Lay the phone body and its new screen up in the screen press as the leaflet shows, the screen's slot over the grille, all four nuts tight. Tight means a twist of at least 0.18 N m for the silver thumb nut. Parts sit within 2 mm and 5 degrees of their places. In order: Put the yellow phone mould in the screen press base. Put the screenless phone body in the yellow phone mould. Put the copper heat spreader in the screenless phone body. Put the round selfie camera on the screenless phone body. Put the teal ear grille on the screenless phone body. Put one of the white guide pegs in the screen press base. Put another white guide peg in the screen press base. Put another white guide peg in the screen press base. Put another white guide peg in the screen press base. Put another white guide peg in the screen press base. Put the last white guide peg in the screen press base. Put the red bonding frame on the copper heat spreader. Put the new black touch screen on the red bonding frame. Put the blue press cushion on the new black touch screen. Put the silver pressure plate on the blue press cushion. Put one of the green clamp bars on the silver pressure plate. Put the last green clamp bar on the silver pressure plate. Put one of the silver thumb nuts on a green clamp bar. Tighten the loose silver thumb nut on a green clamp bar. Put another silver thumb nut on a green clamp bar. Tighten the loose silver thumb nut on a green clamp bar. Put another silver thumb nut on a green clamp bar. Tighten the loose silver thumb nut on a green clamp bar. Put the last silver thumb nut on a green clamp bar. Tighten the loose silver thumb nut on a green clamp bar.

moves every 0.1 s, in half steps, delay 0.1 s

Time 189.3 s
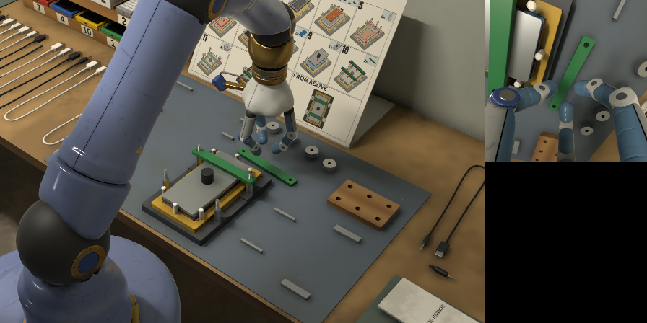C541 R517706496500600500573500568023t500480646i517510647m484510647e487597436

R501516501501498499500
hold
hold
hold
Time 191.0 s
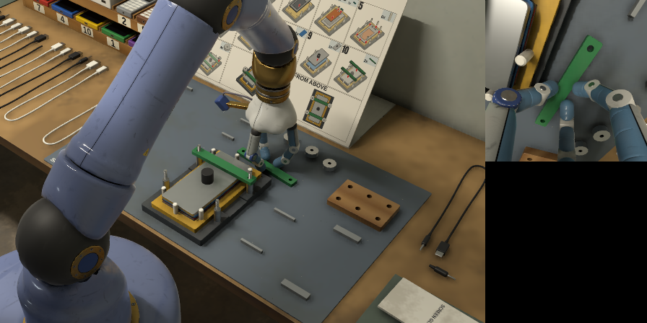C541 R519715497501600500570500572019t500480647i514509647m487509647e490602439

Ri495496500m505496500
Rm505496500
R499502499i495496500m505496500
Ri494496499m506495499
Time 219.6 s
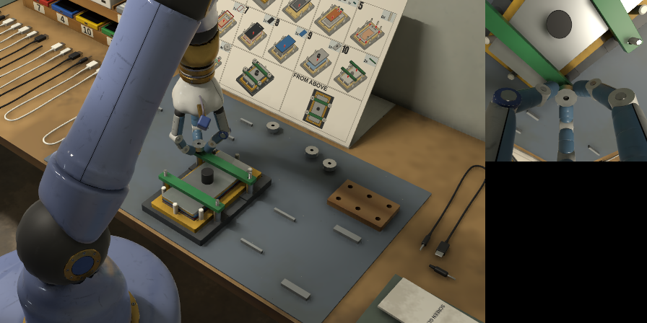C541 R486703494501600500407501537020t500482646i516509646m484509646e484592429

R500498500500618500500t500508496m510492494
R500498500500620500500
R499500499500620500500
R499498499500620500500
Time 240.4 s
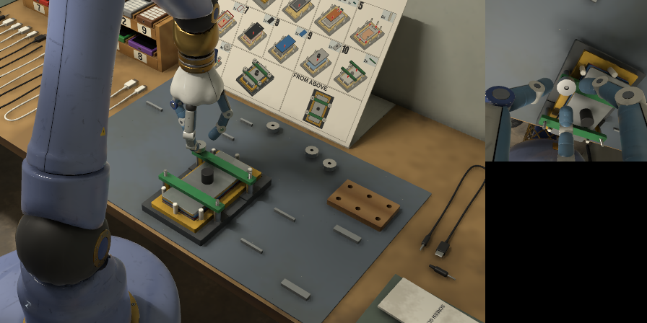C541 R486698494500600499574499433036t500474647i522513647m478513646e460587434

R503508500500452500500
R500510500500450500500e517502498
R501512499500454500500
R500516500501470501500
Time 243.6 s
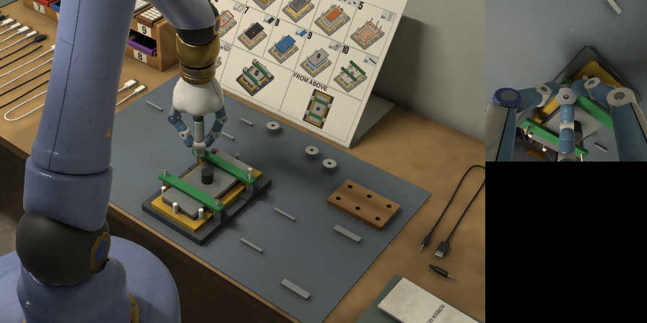C541 R486703494500600500588500453019t500482646i516507646m486510645e463588435

R501498501500516500500
R503498500500518500500i474490484m522488486
R503498500500516500500
R503498500501514499500
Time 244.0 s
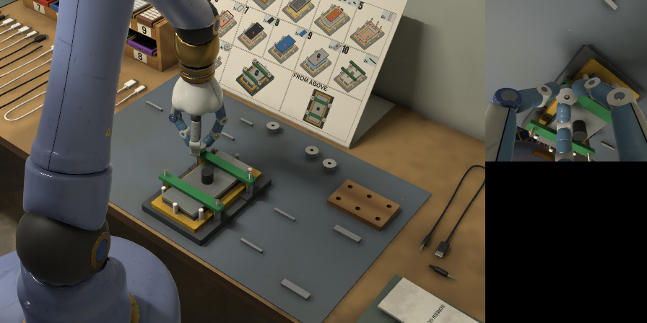C541 R486703494500600500584500445018t500483645i516507646m484506645e463588436

R503498500501510499500
Ri473492484
hold
hold
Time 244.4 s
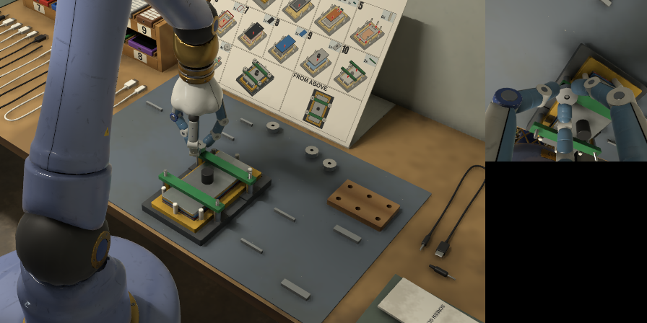C541 R486703494500600500580500440018t500483645i516506646m484507645e462588435

R503498500500506500500t500524485i467490477m528484479
R503498500500514500500t500525485i466489476m529483478
R503498500500520500500i465489475
R503498500500522500500m529482477
R501498499500524500500
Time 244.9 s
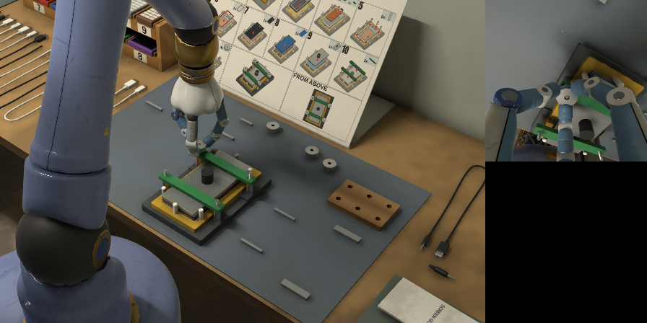C541 R486703494500600500575500434017t500484645i516505645m484508645e462588436

R501498499500524500500i466491476m530480476
R503498497500524500500
R503498497500520500500i465493476m529478476
R501498499500512500500
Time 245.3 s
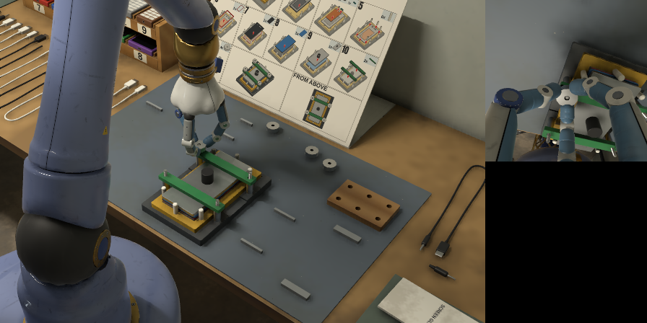C541 R486703494500600500564500424017t500485645i516504645m485510645e461588436

Ri464495476m528476476
hold
Rt501523486i463496476
Rt501517490i470494482m522480483
Rt500506497i490498496m508493496
Rt500499500i501500500m500500501
Rt500499500i501501500m499500500
Rt500499500i501502500m499501500
Rt500499499i501502499m498501499
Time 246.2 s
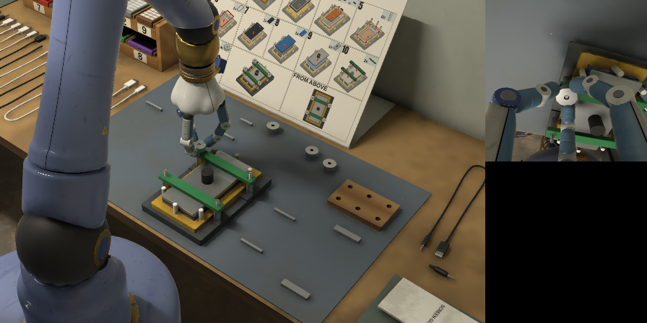C541 R486703494500600500559500419022t500482645i518503646m484512646e461588436

Rt500495500i505505500m496502500
Rt500493500i504507500m495501500
Rt500494501i503506501
Rt500497501i501504501
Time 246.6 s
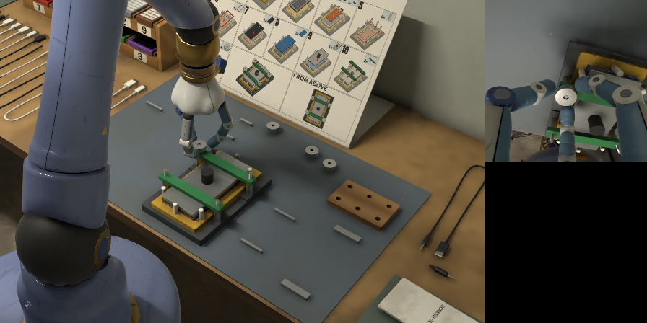C541 R486703494500600500559500419032t500476645i522509645m480514646e461588436

R500498500i501503501m499499501
R500486500
R500476500
R499474499
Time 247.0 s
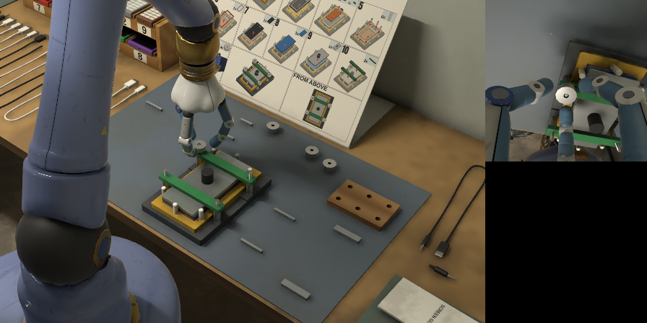C541 R486701494500600500559500419035t500474646i523513646m478513647e461588436

R500478497
R501486499
hold
hold
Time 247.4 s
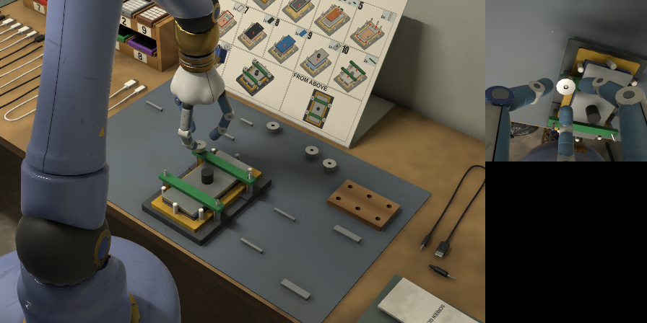C541 R486697494500600500559500419035t500474646i523513646m478513647e460586433

hold
R504490504500492500500t500499500i501501500m499501499
R511482512500478500500
R523486522500456500500m499501500
R534496528499436499500
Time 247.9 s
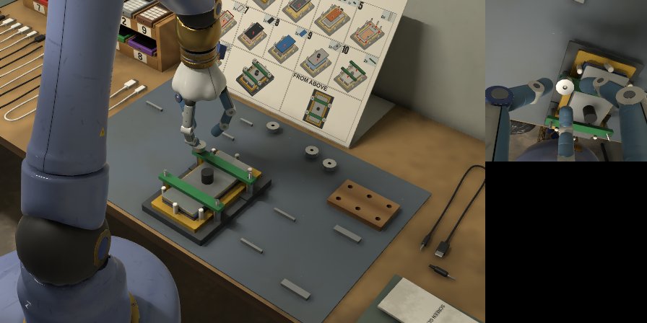C541 R487695495500600500564500423037t500474646i523513646m478513646e460587433

R543504537499418499500
R547508541500408500500
R552510544500404500500
R552512544500402500500
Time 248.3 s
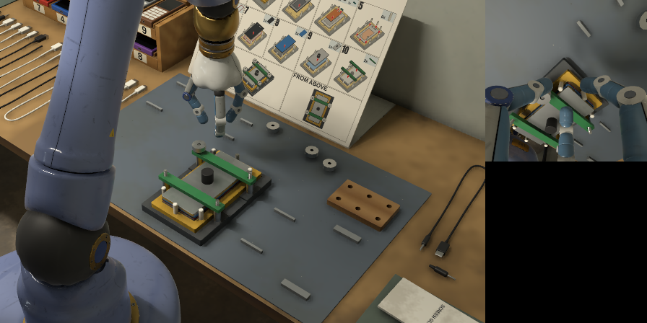C541 R496695502501600499595499469038t500474646i524514647m477514647e467591439

R549512544501402501500
R549512544503402500500
R552512544501402499500
R552512544501400499500
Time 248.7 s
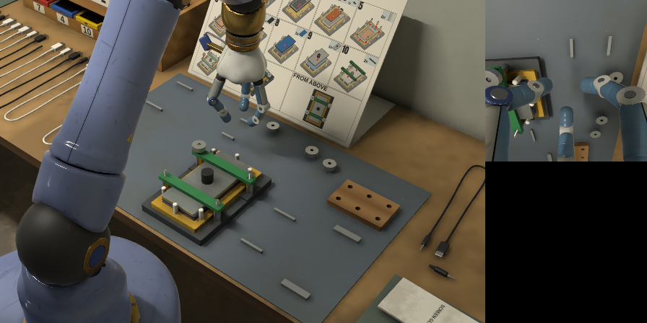C541 R507698511500600499592500539038t500474646i524514647m477514647e477599445

R552516544500402500500
R550522541500406500500
R541534535501420499500
R530544527503440500500
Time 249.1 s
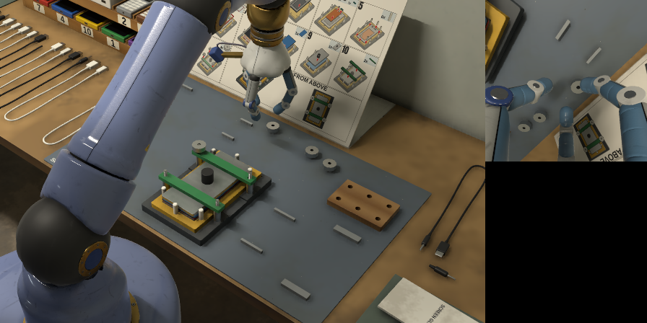C541 R517701520500600498545501589038t500474646i524514647m477514647e488611451

R519540515501466499500
R508528506501484499500
R500514500
hold
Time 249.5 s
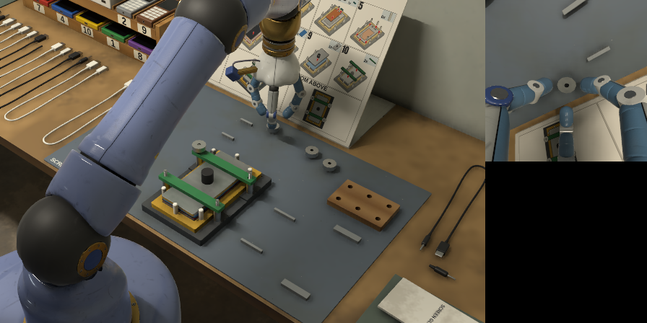C541 R522709524501600499516501599038t500474646i524514647m477514647e492619454

hold
hold
R500510500t500504500i496498500m504497500
R499520501
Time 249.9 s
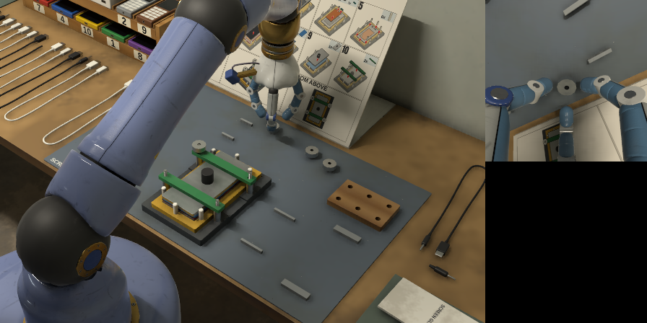C541 R522710524501600500516500599038t500474646i523514647m477514647e492618454

R499524501t500504500i496498500m504497500
R500520500t500504500i496497500m505497500
R500512500t500504500i496497500
Rt500504500i496497500m505497500
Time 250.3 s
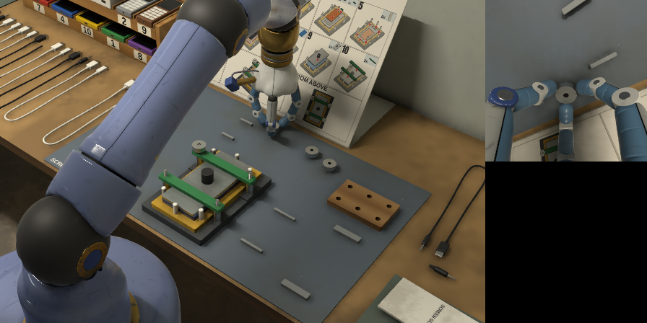C541 R522715524501600499516500599026t500479646i518511647m482510647e493620455

Rt500504500i495498500m505497500
Rt500502499i497499498m503498498
Rt500505497i492496495m508495495
Rt500509495i487493493m513492492
Rt500510495i487492493m514492492
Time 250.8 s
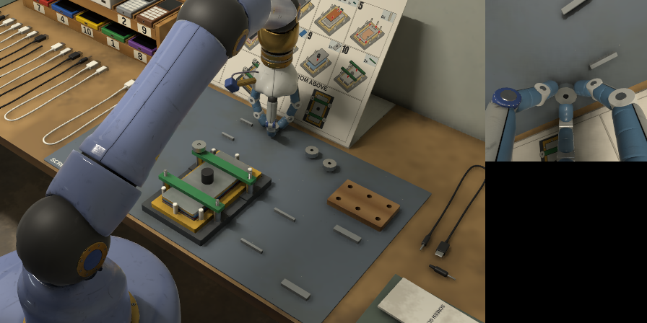C541 R522715524501600500516500599021t500481646i516509646m484509647e493621455

Rm514493493
R500498500i488493494
R499484499t500509496
R497468494500496500500e503484486
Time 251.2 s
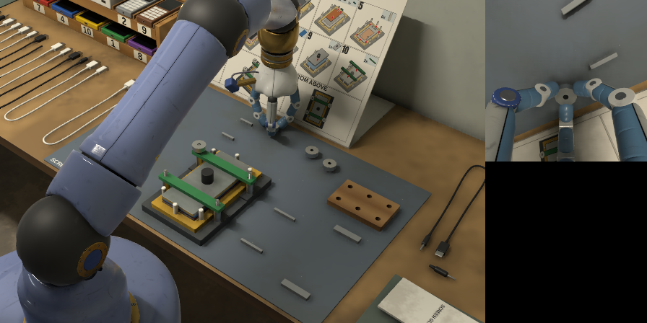C541 R522715524501600500516500599020t500482646i516508646m485509646e493621455

R492452480500478500500
R487444463500458500500
R477450440499434501500
R469464423499414501500
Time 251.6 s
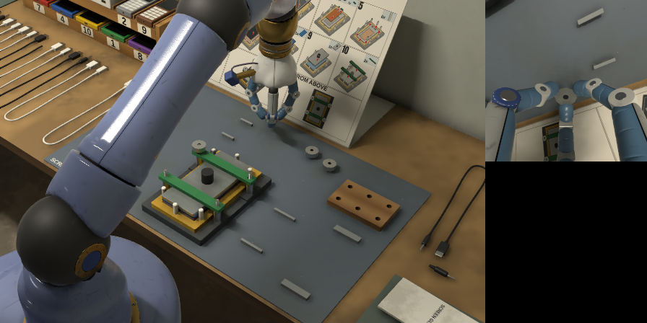C541 R520706520501600500501500600020t500482646i516508646m485509646e493614450

R465476412499402501500
R465478410499398501500
R465478410499396501500
R465478410499396501500
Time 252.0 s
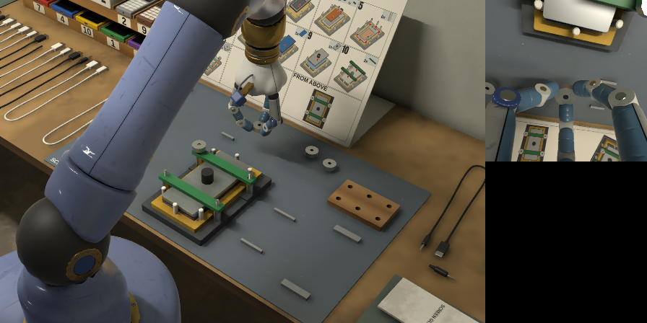C541 R513700503501600500439501579020t500482646i516508646m485509646e492600434

R464480408497398500500
R464480408497398500500
R465478410499398501500i487495494m513492493
R465480410497398503500e469466423
